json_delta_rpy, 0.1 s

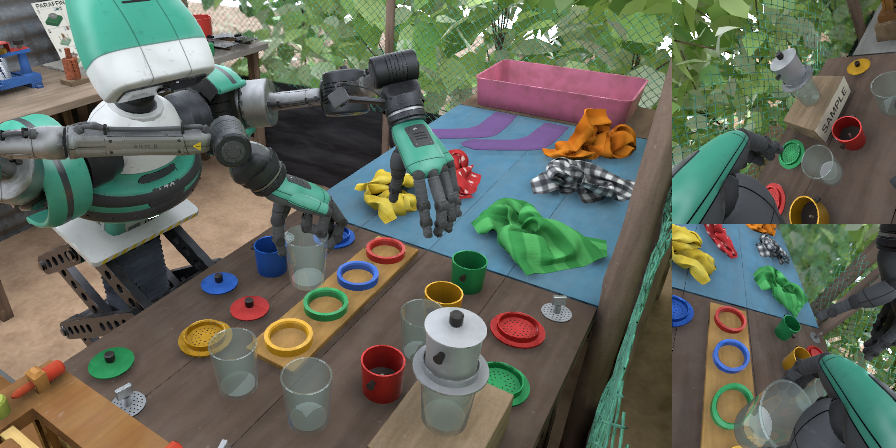R 559 -29 171, 0 0 -100, 54 84 0, 61, tips 15 8 125, 24 84 126, 6 84 125, -10 42 56, -22 42 51. L 686 78 221, 0 0 -100, -87 49 0, 96, tips 15 12 123, 21 -106 124, 4 -106 125, -13 -107 122, -28 -104 102. Base. Camera 1058 -602 649, -53 69 -51, 80 60 -1

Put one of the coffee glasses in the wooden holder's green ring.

{"right": {"position": {"x": -1.0, "y": 14.5, "z": -11.8}, "rotation": {"roll": 0.1, "pitch": 0.1, "yaw": 1.3}, "grip": 0.48}}
